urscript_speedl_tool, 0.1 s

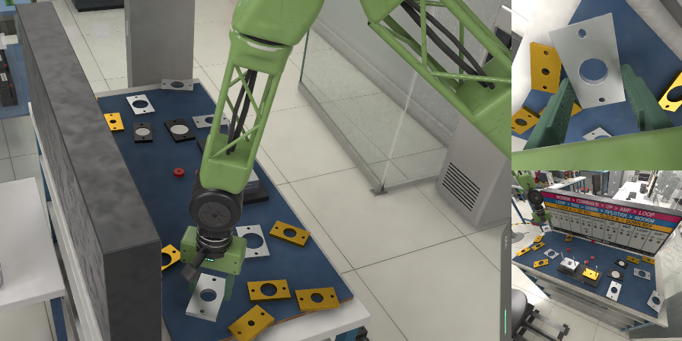R -4 893 756, 0 100 0, -98 0 22, 58. Base. Camera 973, 6 62 79, 100 -9 0

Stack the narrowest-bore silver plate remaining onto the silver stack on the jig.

speedl(in_tool([-0.181, 0.060, -0.104, 0.00, 0.00, -0.30]), a=5)
rq_move(138)
set_base([0.000, 0.000, 0.00])
